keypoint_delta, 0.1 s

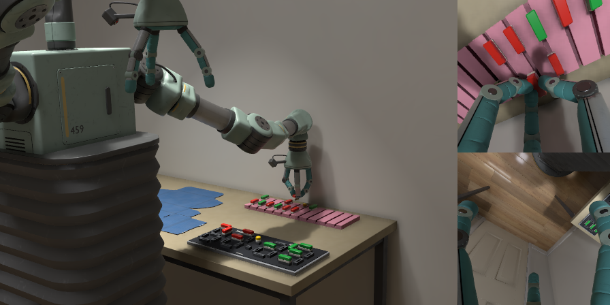R -119 83 1026, 0 100 0, 58 0 81, 142, tips 0 -82 147, 71 41 147, -71 41 147. L 211 534 1831, -1 100 0, -76 0 65, 5, tips 0 15 145, 5 -7 144, -5 -7 143. Base. Camera 590, -1 21 98, 100 3 0

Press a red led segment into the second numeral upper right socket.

R500500499500500501500500501 L486487474472499524530499474t500466474i466524459m534524459 B500500500
